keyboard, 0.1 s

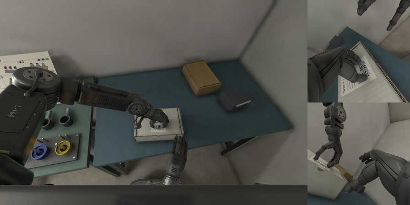R 89 572 164, 25 50 83, 14 -87 48, 81, tips 13 -11 103, 18 89 104, 4 90 105, -11 90 102, -23 88 86. L 24 618 279, 1 100 -6, -100 1 -6, 39, tips 13 -13 105, 18 -65 106, 3 -64 104, -11 -66 102, -23 -67 92. Base. Head 0 56. Camera 704, 0 83 56, 100 0 0

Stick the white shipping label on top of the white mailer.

-
